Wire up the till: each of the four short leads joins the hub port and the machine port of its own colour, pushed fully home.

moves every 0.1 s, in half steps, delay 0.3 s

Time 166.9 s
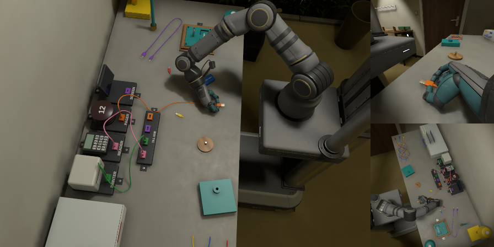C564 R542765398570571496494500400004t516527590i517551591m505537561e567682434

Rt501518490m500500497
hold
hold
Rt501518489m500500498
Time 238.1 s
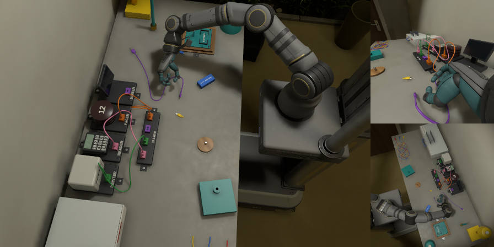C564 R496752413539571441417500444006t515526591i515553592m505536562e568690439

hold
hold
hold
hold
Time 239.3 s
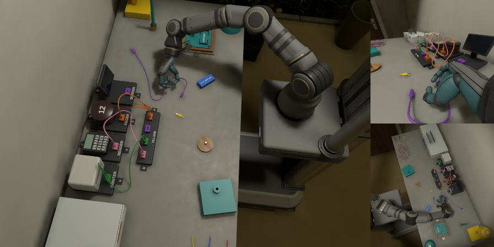C564 R496756414538571441416500446006t515526591i515553592m505536562e567692439

hold
hold
R504500496500514500500
R509502493500526500500
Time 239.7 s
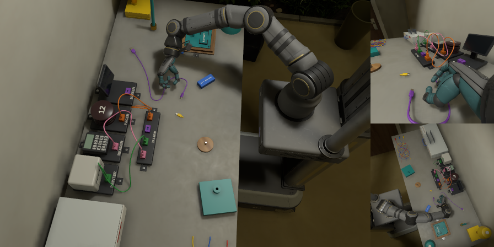C564 R496756414538571441416500446006t515526591i515553592m505536562e567692439

R513502491500536500500
R515504491500540500500
R513504491500542500500
R513504491500544500500
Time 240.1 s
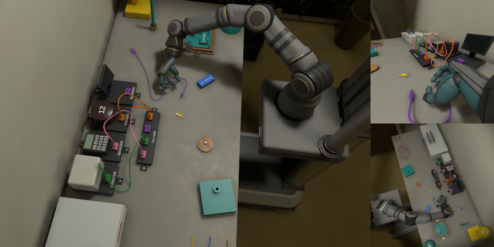C564 R496757413535571439413500450006t515526591i515553592m505536562e569690440

R513504491500544500500
R513506493500544500500
R513504493500542500500
R511504493500542500500
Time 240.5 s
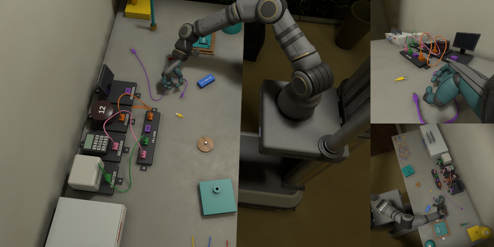C564 R498757411521571432405500470006t515526591i515553592m505536562e577683443

R511504493500542500500
R511506493500542500500
R509506493500542498500
R509506493500542498500
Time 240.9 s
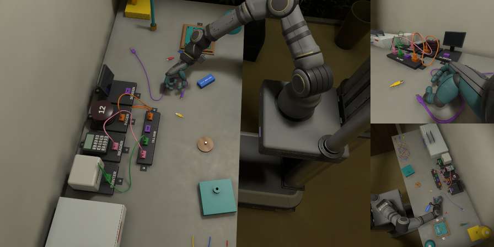C564 R499758410505571429400500493006t515526591i515553592m505536562e585679445

R509504493500542498500
R509504493500542500500
R509508493500540500500
R508510495500536500500
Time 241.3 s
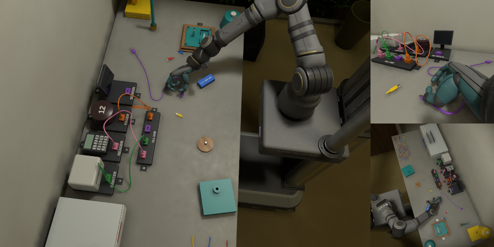C564 R500759409489571430401500516006t515526591i515553592m505536562e593679449

R506510498502526500500
R502508498
R500508500
hold
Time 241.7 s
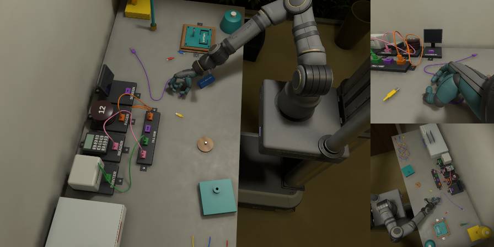C564 R501760408476571433406500534006t515526591i515553592m505536562e602690455

R502506500
R504504498
R506504496
R508504495
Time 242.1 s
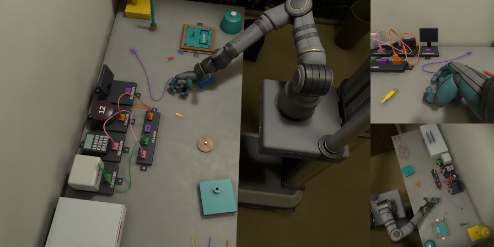C564 R502761408470571436409500542006t515526591i515553592m505536562e604696457

R506504498
R506504498
R502504498
R500504498
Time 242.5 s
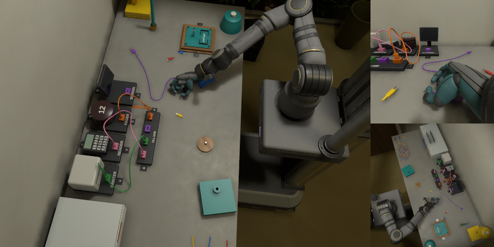C564 R502762407470571436409500542006t515526591i515553592m505536562e605697457

R500504500
hold
hold
hold
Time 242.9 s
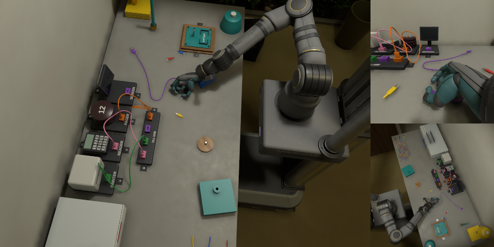C564 R503763407470571436409500542006t515526591i515553592m505536562e606698457

Rt499500500
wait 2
R502496500
R506494500498500502500
R514494495t499499500
R517498493
R515508493
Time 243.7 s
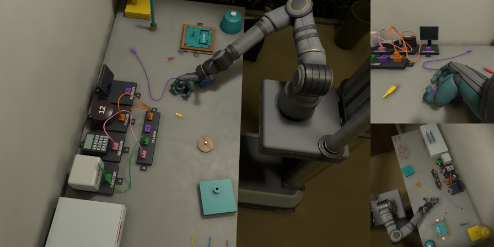C564 R503763407470571436409500542006t515526591i515553592m505536562e606698457

R510518495
R502518498
R498514500t500501500
hold
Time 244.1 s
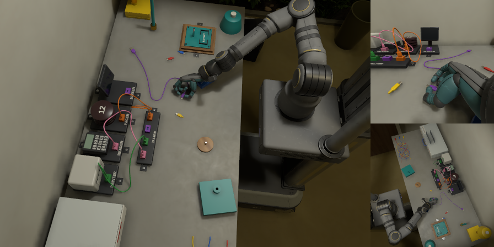C564 R506763406470570436409500542007t514526591i515553592m505536562e609699458

hold
Rm500501502
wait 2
Rt500504500i501495500m500500502
hold
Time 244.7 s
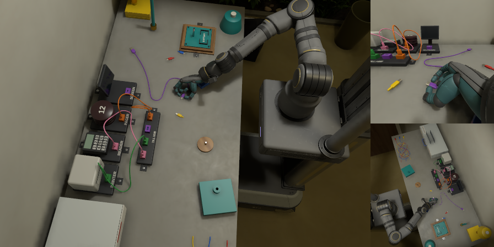C564 R506764406470570436409499542006t515526591i515553592m505536561e609701458

Ri501495500
Rt500499499i500499499m500500501
Rt500506497i501493496m500501500
Rt501513492i502487491m500500498
Rt502517490i504484489m500500497
Ri503484489
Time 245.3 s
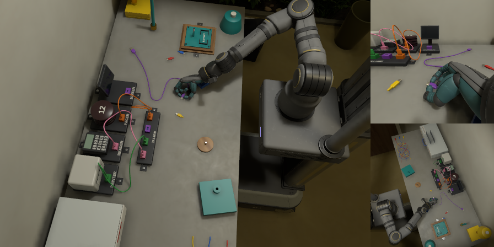C564 R506764406470571436409499542002t515528590i515549592m506536561e609701458

Rt502518490i503483489m500500497
hold
Rm500500497
Rt502518489
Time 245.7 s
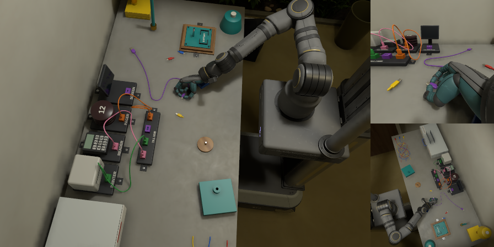C564 R506765406470570436409499542001t516529590i515548591m506536558e609701458

hold
Rm500501498
hold
R500492502
R498468502
R496438502504496498500e495416484
R492412501510488495500t501515491i503487491m500501499e474354458
